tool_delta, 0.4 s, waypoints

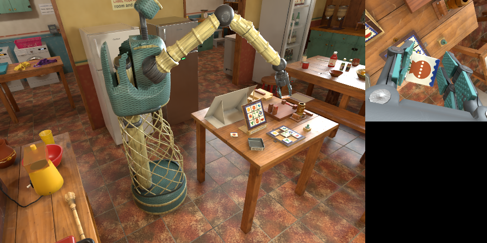R 686 685 1413, 38 92 9, 89 -34 -31, 51. Base. Camera 1001, -2 53 85, 100 5 0

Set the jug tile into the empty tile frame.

R407520635513506556490 B500500500
